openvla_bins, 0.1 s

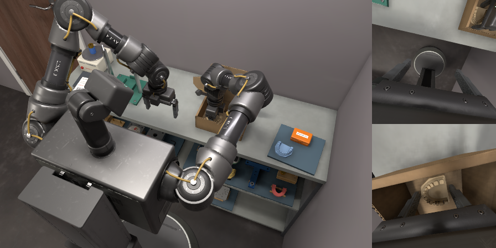R 130 -23 1392, 4 60 80, 39 -75 54, 73. L -95 -54 1173, 4 60 80, 92 30 -27, 110. Base. Camera 1123, -4 -60 -80

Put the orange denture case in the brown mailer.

128 119 116 128 128 128 169 128 128 128 128 128 128 255 128 128 128
